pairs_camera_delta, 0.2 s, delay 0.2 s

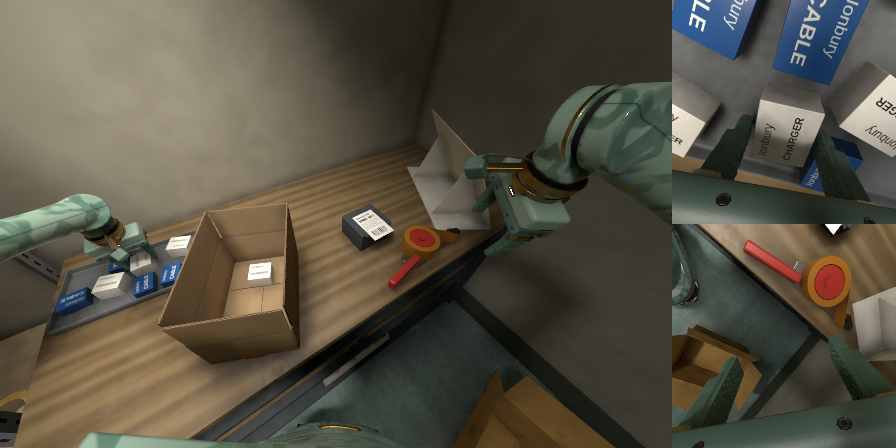R 274 7 407, 2 49 87, 6 -87 49, 80. L -569 104 652, -8 61 79, -83 40 -40, 57. Base. Head 3 45. Camera 575, 0 -71 -71

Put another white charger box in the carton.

R: position x=+0 y=+0 z=+0 | L: position x=+0 y=-4 z=-3 grip=-17 | base forward=+0 left=+0 turn_left=+0.0
